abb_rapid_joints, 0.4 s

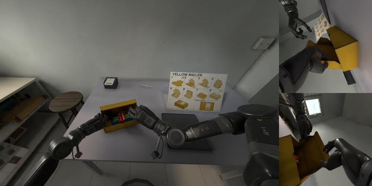R joints 75 60 -108 139 -50 -51 77, 424 -85 187, 85 22 -47, 20 70 69, 35, tips 15 22 125, 24 72 125, 6 71 125, -10 41 65, -22 39 59. L joints 15 38 -27 117 64 -24 -101, 501 102 120, 95 -19 -25, 17 98 -11, 0, tips 12 -43 122, 23 -53 125, 8 -55 125, -10 -43 56, -22 -41 51. Torso joints 244. Base. Head -15 36. Camera 118 -22 592, 74 -20 -65, -25 -97 2
T_ROB_R: MoveAbsJ [74.8,60.1,-108.3,138.7,-49.5,-50.6,77.5], vmax, fine, tool0;
T_ROB_R: g_MoveTo 35.0;
T_ROB_R: Set_thumb [14.9,21.9,124.6];
T_ROB_R: Set_index [23.7,72.1,125.4];
T_ROB_R: Set_middle [5.9,71.5,124.9];
T_ROB_R: Set_ring [-9.7,40.7,65.5];
T_ROB_R: Set_little [-21.6,39.4,59.0];
T_ROB_L: MoveAbsJ [14.6,37.9,-27.3,117.2,64.5,-23.9,-100.8], vmax, fine, tool0;
T_ROB_L: g_MoveTo 0.0;
T_ROB_L: Set_thumb [12.4,-42.9,121.8];
T_ROB_L: Set_index [22.5,-53.2,125.2];
T_ROB_L: Set_middle [7.9,-55.3,125.1];
T_ROB_L: Set_ring [-10.3,-42.9,56.2];
T_ROB_L: Set_little [-21.9,-41.4,50.8];
Set_torso [244.4];
Set_base [0.0,0.0,0.0];
Set_head [-14.6,35.6];

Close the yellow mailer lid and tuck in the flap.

T_ROB_R: MoveAbsJ [69.5,46.9,-101.6,139.3,-39.5,-70.2,78.7], vmax, fine, tool0;
T_ROB_R: g_MoveTo 35.2;
T_ROB_R: Set_thumb [15.1,22.1,124.5];
T_ROB_R: Set_index [23.7,72.2,125.3];
T_ROB_R: Set_ring [-9.8,40.7,65.1];
T_ROB_R: Set_little [-21.5,39.0,58.2];
T_ROB_L: MoveAbsJ [14.6,37.8,-27.3,117.2,64.3,-24.0,-100.7], vmax, fine, tool0;
T_ROB_L: Set_thumb [19.4,-71.9,105.8];
T_ROB_L: Set_index [18.9,-32.4,114.6];
T_ROB_L: Set_middle [6.3,-45.9,120.8];
T_ROB_L: Set_ring [-10.6,-42.4,55.8];
T_ROB_L: Set_little [-21.5,-41.4,50.7];
Set_base [-0.1,0.0,0.0];
